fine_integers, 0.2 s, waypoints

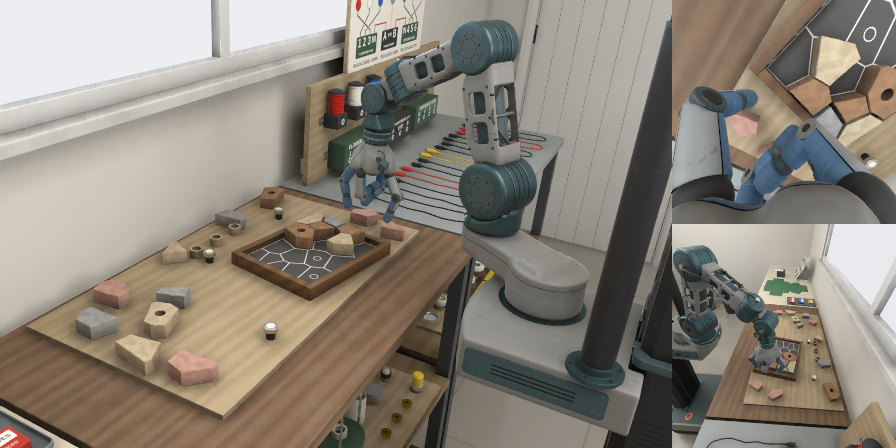R 509 -180 96, 1 7 -100, 99 -14 0, 91, tips 0 -56 158, -23 0 97, 0 54 157, 15 0 130. Base. Camera -81 1128 719, 41 -81 -42, -88 -48 6
50915,-18046,9615,-23422,-20262,-871,9083,0,-5601,15768,-2279,0,9696,0,5382,15744,1474,0,12959,0,0,0

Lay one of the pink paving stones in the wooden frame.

47794,-21610,8504,-23080,-21043,-212,9115,0,-5597,15772,-2338,0,9899,0,5335,15816,1725,0,12699,3,0,-5
